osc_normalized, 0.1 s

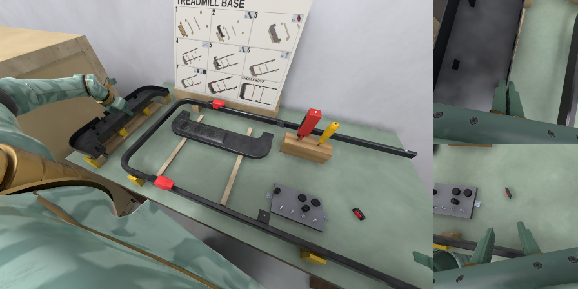R 405 -354 153, 43 24 -87, 51 -86 1, 40. L 410 725 98, 42 8 -90, 20 -98 1, 3. Base. Head 32 50. Camera 145 42 554, 54 34 -77, 53 -85 0

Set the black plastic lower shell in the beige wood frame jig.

[0.000, 0.000, 0.000, 0.000, 0.000, 0.000, 0.27, 0.000, 0.011, -0.009, 0.005, -0.003, -0.012, 1.00, 0.000, 0.000, 0.000, 0.000, 0.000]
